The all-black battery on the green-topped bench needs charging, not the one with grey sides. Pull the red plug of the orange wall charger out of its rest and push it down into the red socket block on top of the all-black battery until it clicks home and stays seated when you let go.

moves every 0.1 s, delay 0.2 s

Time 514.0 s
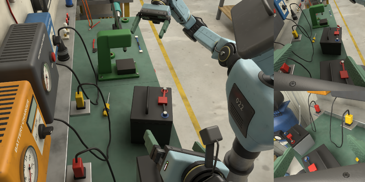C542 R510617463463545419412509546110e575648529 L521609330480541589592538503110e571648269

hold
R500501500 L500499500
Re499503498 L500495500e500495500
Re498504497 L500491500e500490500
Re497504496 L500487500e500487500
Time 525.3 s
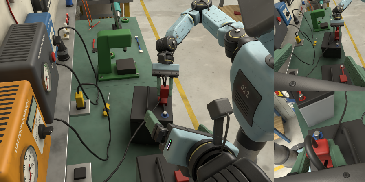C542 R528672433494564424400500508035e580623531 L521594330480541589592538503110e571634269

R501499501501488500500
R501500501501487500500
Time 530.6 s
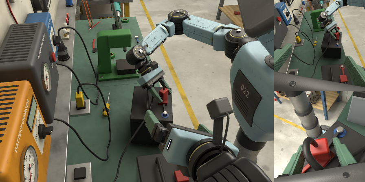C542 R531677436557564449434500425056e551632517 L521594330480541589592538503110e571634269

R479484517
R476479520501500500500
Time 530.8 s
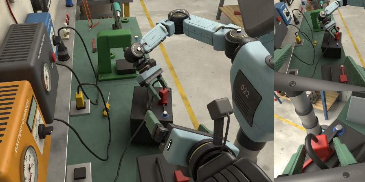C542 R528675438557564449433500425065e551631517 L521594330480541589592538503110e571634269

R474473522
R475470521
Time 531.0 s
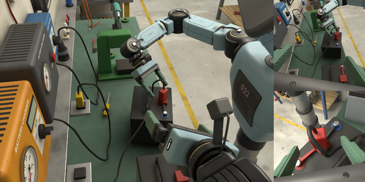C542 R524671442557564449433500425090e551630517 L521594330480541589592538503110e571634269

R477469520
R481473516
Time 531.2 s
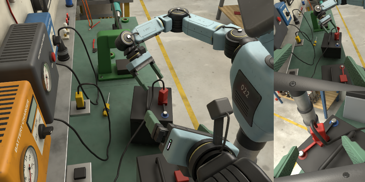C542 R518665447557564449433500425090e550628517 L521594330480541589592538503110e571634269

R486479512
R493488506
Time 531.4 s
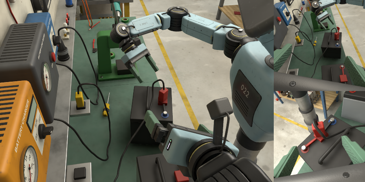C542 R514658452557564449433500425090e548627516 L521594330480541589592538503110e571634269

hold
hold
